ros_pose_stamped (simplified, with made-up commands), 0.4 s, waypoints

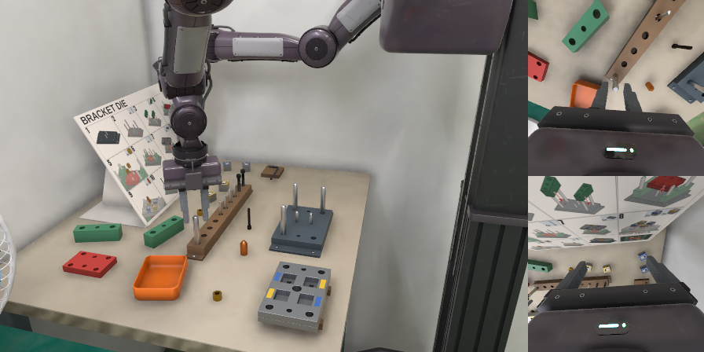R 650 -225 188, 0 0 -100, 0 -100 0, 110. L 476 142 94, 0 0 -100, -87 -50 0, 28. Camera 108 883 531, 26 -88 -39, -96 -28 -1
right_pose: {position: {x: 0.6498, y: -0.2250, z: 0.1879}, orientation: {x: 1.000, y: 0.000, z: -0.001, w: 0.000}}
right_gripper: {position: 0.1100}
left_pose: {position: {x: 0.4760, y: 0.1424, z: 0.0944}, orientation: {x: -0.865, y: 0.502, z: 0.002, w: 0.001}}
left_gripper: {position: 0.0280}

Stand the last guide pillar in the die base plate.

right_pose: {position: {x: 0.6496, y: -0.2249, z: 0.1883}, orientation: {x: 1.000, y: 0.000, z: -0.001, w: 0.000}}
left_pose: {position: {x: 0.4757, y: 0.1418, z: 0.0817}, orientation: {x: -0.865, y: 0.503, z: -0.004, w: 0.001}}
left_gripper: {position: 0.0000}
